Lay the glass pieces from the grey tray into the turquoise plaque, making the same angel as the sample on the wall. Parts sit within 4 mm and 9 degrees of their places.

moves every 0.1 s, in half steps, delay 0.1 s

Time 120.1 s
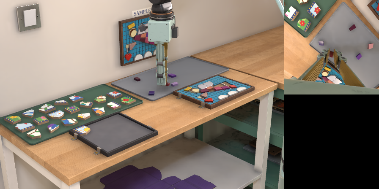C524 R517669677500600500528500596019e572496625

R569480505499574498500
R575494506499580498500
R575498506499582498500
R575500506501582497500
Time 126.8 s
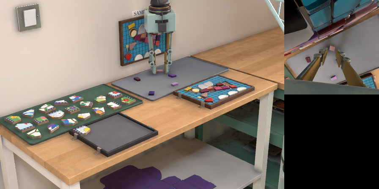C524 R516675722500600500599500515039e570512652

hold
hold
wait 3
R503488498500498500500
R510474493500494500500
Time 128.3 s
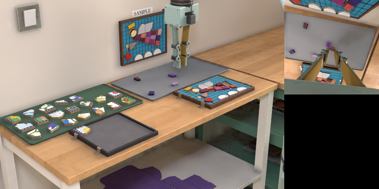C524 R541665709498600501561500580025e589496638

R584500459498428497500
R584500459499428496500
R584500456499428496500
R581498456499428496500
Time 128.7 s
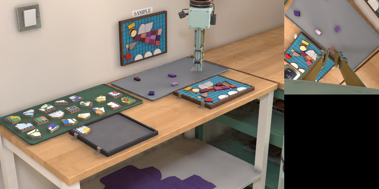C524 R556665701498600501517499598025e597491633

R581500459498428497500
R578504461497432495500
R571514465499438496500
R556520471499450496500
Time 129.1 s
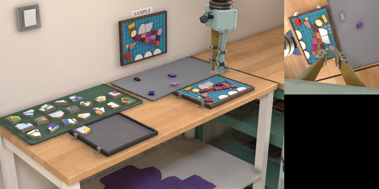C524 R574665692498600500465499594025e606486628

R538522481499466496500
R520516491498482497500
R507508495
R502502499499498498500
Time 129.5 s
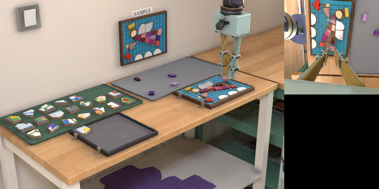C524 R583669687499600500441499580025e609486628

hold
hold
R500506500
R500512500
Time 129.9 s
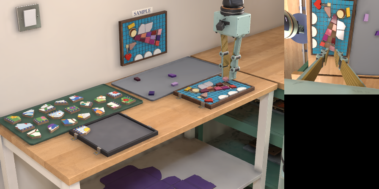C524 R583670687500600499440500580025e609486628

R498514501
R500514500
R500510500
R500506500
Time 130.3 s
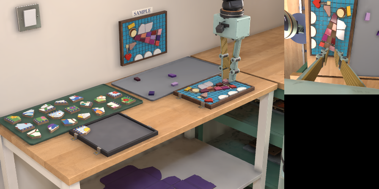C524 R583673687500600499440501580025e607488631

hold
hold
R500500500500500500510
R500500500500500500505
hold
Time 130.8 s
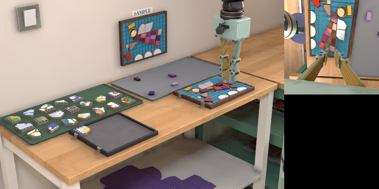C524 R583673687500600499440500580025e607488631

hold
hold
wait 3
R497488499
R493476497500498500503
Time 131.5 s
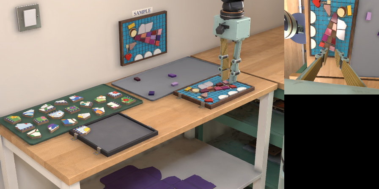C524 R583673687500600499440500580030e608487631

R474466491500492500500
R452468487500486500500
R428476480500480500500
R411486477500476500500
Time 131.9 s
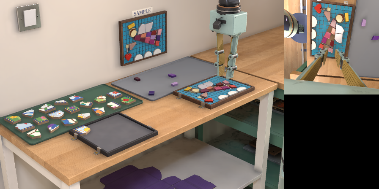C524 R576666685500600500434500575033e605485624

R404494474498474501500
R405500471498472501500
R404500474499472503500
R403502472498474504500
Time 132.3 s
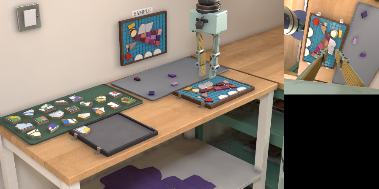C524 R558665680502600501422501563033e597486621

R404502474498474504500
R404502474498474504500
R404500474498474504500
R406502473496474505500
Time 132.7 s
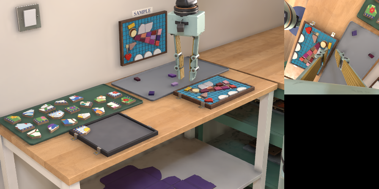C524 R535665674502600501410502544033e583489619

R403502472497472507500
R406504473499474506500
R418514476498478504500
R431526482498480504500
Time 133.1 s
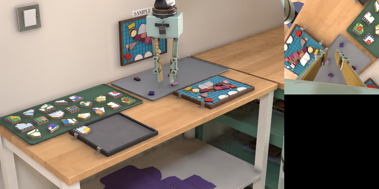C524 R515665668502600501403502526033e572493618

R452530487498486504500
R471526493499492506500
R487514499
R497506499
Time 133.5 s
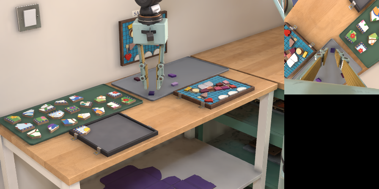C524 R506670666502600500402502517033e566497619

hold
hold
R500506500
R500512500
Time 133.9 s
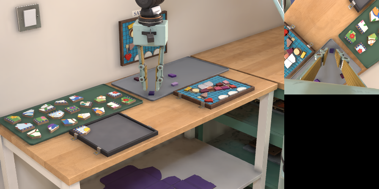C524 R506671666500600500401500517033e566497619

R500516500
R500514500
R500512500
R500508500
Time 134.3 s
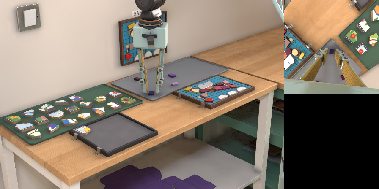C524 R506674666500600500401500517033e565498620

R500504500
hold
R500500500500500500483
hold
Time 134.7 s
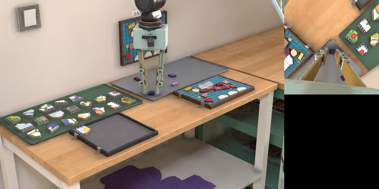C524 R506675666500600500401500517033e564498621

hold
hold
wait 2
R503488501500502500500
R506474501500506500500
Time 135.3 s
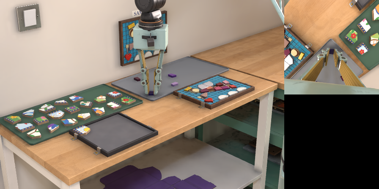C524 R506675666500600500402500517020e565498620

R522460504500522500500
R543458506499540498500
R566466510499560498500
R576480515499572498500
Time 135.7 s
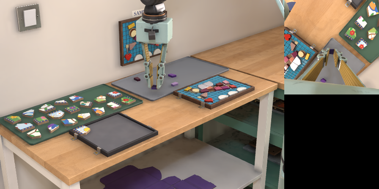C524 R512667667499600500408499538020e574492617

R583492515499578498500
R583498515501578497500
R583500515499578496500
R583500515499578496500
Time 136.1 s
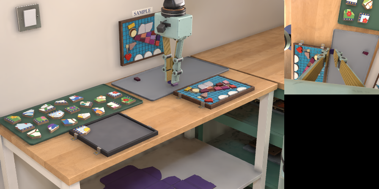C524 R530665670498600500444499583020e585488618

R583500515499578496500
R582500514499578496500
R584500512499580496500
R583502515501578494500
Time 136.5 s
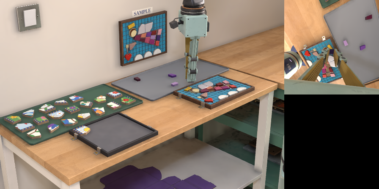C524 R548665673498600499500501600020e595486618

R583500515501578494500
R583500515499578496500
R585500514501578497500
R582502514501576494500
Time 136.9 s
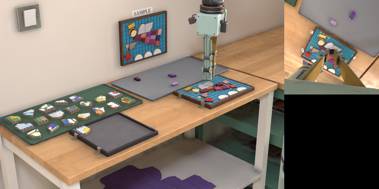C524 R566665676498600499556502583020e604483619

R572510513501568494500
R558518511501556494500
R542522508501538494500
R525518505502522496500
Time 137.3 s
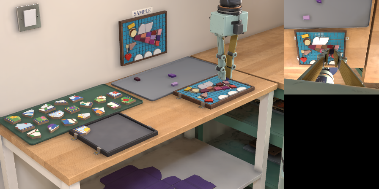C524 R580668678498600500588502548020e609484622

R511512502501510497500
hold
hold
hold
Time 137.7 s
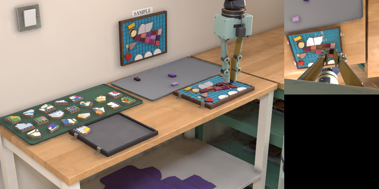C524 R582669679500600500591500542020e609484623

R498506501
R498510501
R498512501
R500508500
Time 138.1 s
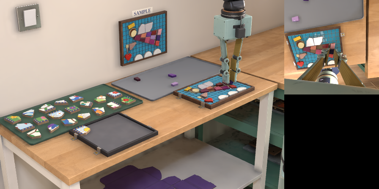C524 R582671679500600500591500542020e608485624

R500506500
R502504499
hold
hold
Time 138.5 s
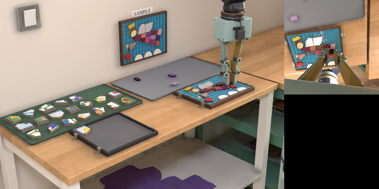C524 R582672679500600500591500542020e607485626

R498500501
hold
hold
hold
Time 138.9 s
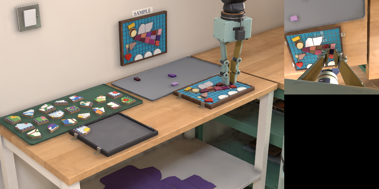C524 R582672679500600500591500542020e607485626

R500500500500500500510
R500500500500500500508
hold
hold
hold
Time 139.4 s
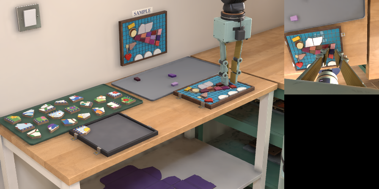C524 R582672679500600500591500542028e607485626

hold
R500488500
R493476500500500500513
R471470503500498500500
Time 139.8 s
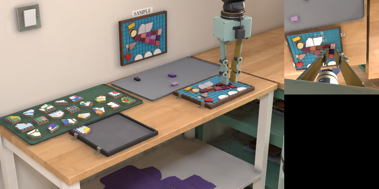C524 R582670679500600500591500542028e608484623

R444474510500494500500
R417482514499490498500
R399488516500488500500
R389496519498488501500
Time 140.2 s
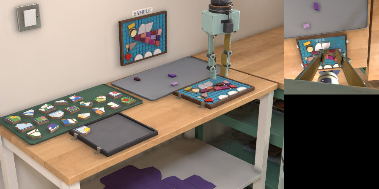C524 R565665682501600500588499548041e601485622

R390498517499488503500
R390502517499488503500
R392504516499488506500
R404514516499490506500
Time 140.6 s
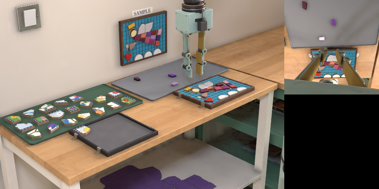C524 R542665685502600500583498555041e588490626

R421524513501492504500
R445528509501494504500
R467526506502496506500
R486516505
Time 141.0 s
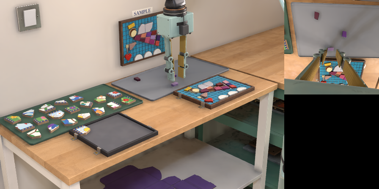C524 R530670687502600500581498559041e580495629

R497506499
R502500499499500503500
hold
hold
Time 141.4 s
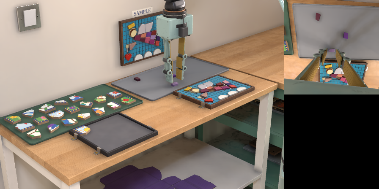C524 R529671687500600500580500560041e579496630

R500506500
R500512500
R500518500
R500516500
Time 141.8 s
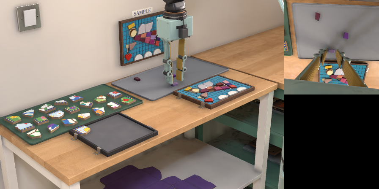C524 R529673687500600500580500560041e578497632

R500512500
R500506500
hold
hold
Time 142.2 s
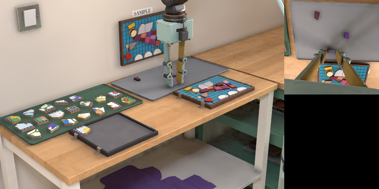C524 R529675687500600500580500560041e577497633

R500500500500500500483
hold
hold
hold
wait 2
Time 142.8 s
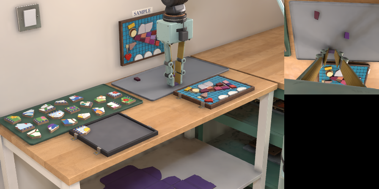C524 R529675687500600500580500560027e577498633

hold
R500500500500500500496
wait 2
R501488502
R507474500
R526460492500504500500
R549458486500508500500
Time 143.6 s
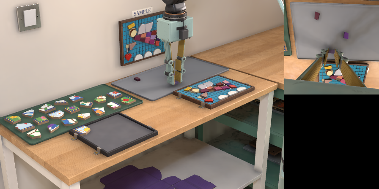C524 R530672687500600500580500560027e579496631

R572466482500510500500
R587482478499512498500
R592494475498514497500
R595498476498514497500
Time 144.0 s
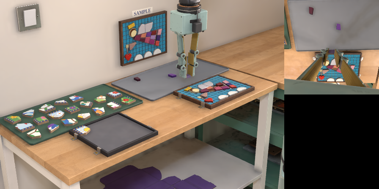C524 R544665684498600501584501554027e590489624

R595500476498512497500
R591502476499512496500
R582510477499512496500
R568518482499510496500
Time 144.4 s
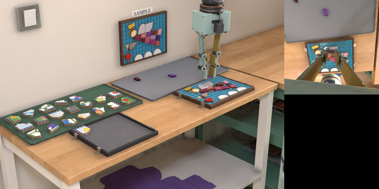C524 R565665678498600501590502544027e604484620

R546522490498506494500
R527520493498504494500
R512512496
hold
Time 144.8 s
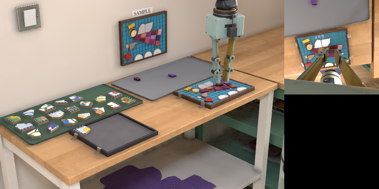C524 R575669675500600500592500540027e605484621

hold
hold
R500506500
R500510500500498500500
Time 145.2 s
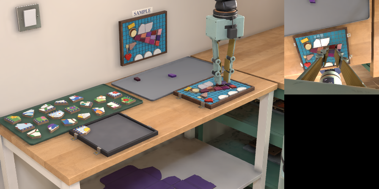C524 R575669675500600500592500540027e604484622

R500512500
R500508500
R500506500
R502504499
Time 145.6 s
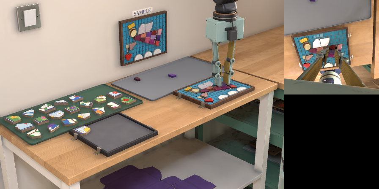C524 R575672675500600500591500541027e603485623

hold
R500502500
hold
hold
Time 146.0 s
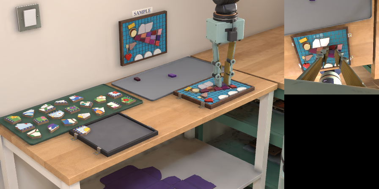C524 R575672675500600500591500541027e603485624

R500498500
R500498500501500502510
R500498500500500500508
hold
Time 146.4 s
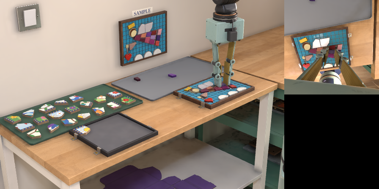C524 R575672675500600500591500541027e603485624

hold
hold
hold
R500488500500502500500
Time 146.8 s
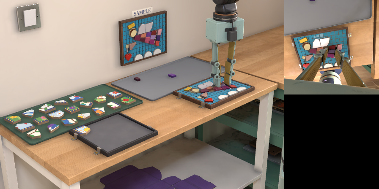C524 R575672675500600500591500541035e603485624

R495476503500506500504
R479470515500520500500
R460476533500536500500
R439484549500552500500
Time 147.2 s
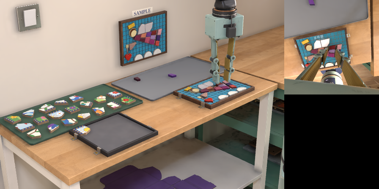C524 R572667678500600500595500531039e603484621

R426490558498564501500
R420496563499570503500
R421500562501570502500
R420500560501570502500
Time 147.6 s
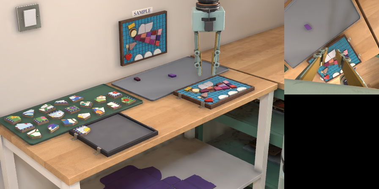C524 R558665688501600499599499490039e597488627

R420502563502572503500
R424502562504570502500
R423504561504568502500
R430514553502560503500
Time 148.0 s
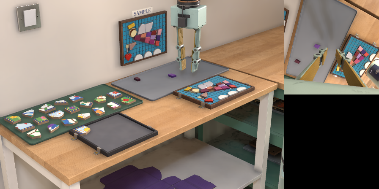C524 R542665701501600499580498441039e587495636

R443524544502550503500
R462528529503534505500
R476526519505520504500
R491514508505510504500
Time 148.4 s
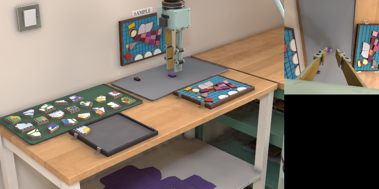C524 R529669711501600498553498415039e579503644

R497506502
hold
hold
R500506500
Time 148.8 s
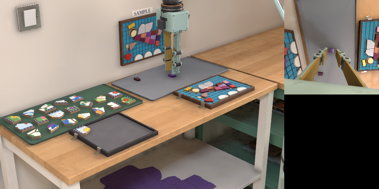C524 R528671712500600500549500413039e578503644

R500510500
R500516500
R500516500
R500512500
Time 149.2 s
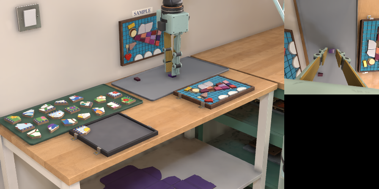C524 R528673712500600500549500413039e577504645

R500508500
hold
R500502500
hold
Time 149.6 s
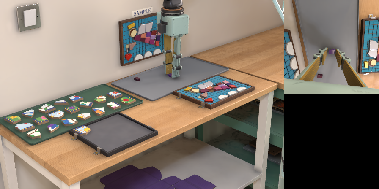C524 R528675712500600500549500413039e577505646

R500500500500500500483
hold
hold
hold
hold
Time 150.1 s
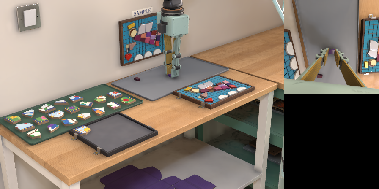C524 R528675712500600500549500413026e577505646

hold
hold
R500500500500500500496
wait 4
R502488499500498500500
R505474494500494500500
R521460478500476500500
